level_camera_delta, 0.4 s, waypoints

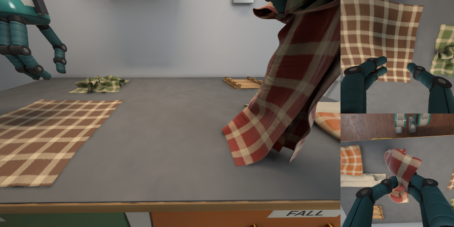R 139 -42 167, 0 100 1, -100 0 -1, 0, tips 0 -6 142, 12 8 145, -12 9 145. L -279 53 296, -1 100 0, -1 0 100, 40, tips 0 29 145, 12 -28 147, -12 -28 147. Base. Head 0 30. Camera 336, 0 50 87, 100 0 0

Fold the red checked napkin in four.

R433467500500500500500t500517491i500485493m500484492 L500500500t500500500i500500500m500500500 B500500500
